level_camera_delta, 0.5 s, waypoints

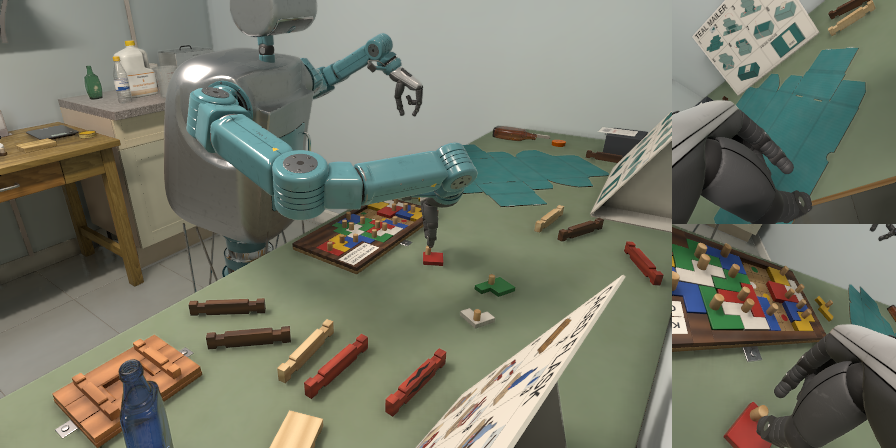R 192 477 913, -1 100 0, 3 0 100, 12, tips 15 27 124, 15 66 126, 6 44 74. L 225 336 1519, 0 100 0, -95 0 32, 12, tips 15 -27 125, 15 -66 126, 6 -44 74. Base. Camera 1310, -1 43 90, 100 3 0

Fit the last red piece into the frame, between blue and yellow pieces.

R500519500500500500492t500506500i500492500m500500500 L500500500500500500501t500500500i500500500m500500500 B500500500
